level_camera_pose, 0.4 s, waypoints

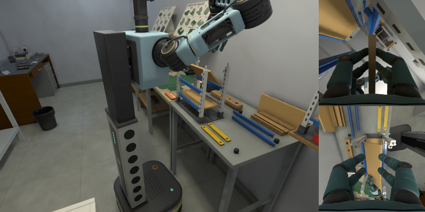R 280 154 895, 6 100 3, -93 6 -35, 28, tips 19 -22 131, 19 22 131, -19 22 131, -19 -22 131. L 218 324 1095, 58 22 -78, 67 -68 31, 3, tips 18 9 130, 19 -10 131, -19 -10 130, -19 9 130. Base. Camera 1350, -2 47 88, 100 3 0
R570538474506600503407506465028t500500500i500500500m500500500r500500500 L555581524558522422567432531003t500500500i500500500m500500500r500500500 B500500500

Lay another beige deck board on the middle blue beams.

R570538474506600502407506465028t500499500i500501500 L556585524565507425533408520000t500469479i500544460m500543461r500457461
